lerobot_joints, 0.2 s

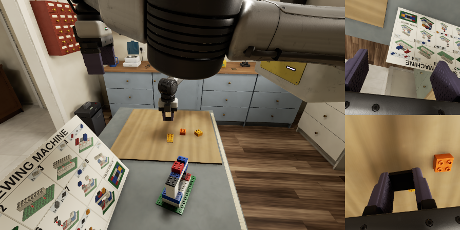R joints 48 49 -77 107 58 -80 -28, 437 -243 95, 0 0 -100, -100 7 0, 31. L joints 93 14 -78 70 88 -103 56, 614 49 442, 0 0 -100, 0 100 0, 94. Torso joints 480. Base. Camera 437 516 549, -3 -86 -50, -100 3 0
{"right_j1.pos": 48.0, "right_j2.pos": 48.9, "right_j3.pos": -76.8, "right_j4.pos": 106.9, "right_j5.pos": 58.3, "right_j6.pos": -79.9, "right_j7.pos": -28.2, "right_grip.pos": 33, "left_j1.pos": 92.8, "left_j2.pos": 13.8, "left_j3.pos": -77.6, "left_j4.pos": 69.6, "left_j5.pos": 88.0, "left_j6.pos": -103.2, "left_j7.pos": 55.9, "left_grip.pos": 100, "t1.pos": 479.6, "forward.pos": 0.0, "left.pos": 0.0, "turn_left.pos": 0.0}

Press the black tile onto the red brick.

{"right_j1.pos": 48.8, "right_j2.pos": 42.7, "right_j3.pos": -76.4, "right_j4.pos": 108.9, "right_j5.pos": 56.9, "right_j6.pos": -85.2, "right_j7.pos": -18.2, "right_grip.pos": 0, "left_j1.pos": 92.8, "left_j2.pos": 13.8, "left_j3.pos": -77.6, "left_j4.pos": 69.7, "left_j5.pos": 88.0, "left_j6.pos": -103.2, "left_j7.pos": 55.9, "left_grip.pos": 100, "t1.pos": 479.6, "forward.pos": 0.0, "left.pos": 0.0, "turn_left.pos": 0.0}
